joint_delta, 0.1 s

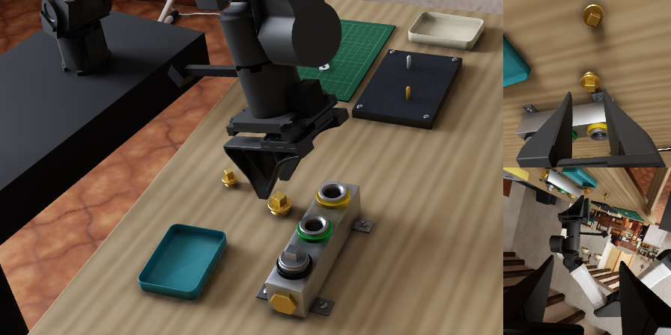R joints 41 -82 164 22 74 -18, 203 -134 167, 53 81 -25, -85 48 -24, 75. L joints 14 24 101 39 90 12, 436 194 43, 27 -7 -96, 4 100 -6, 35. Camera 871 -354 606, -51 61 -61, 82 56 -12

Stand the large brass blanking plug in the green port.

L512490530458519454500
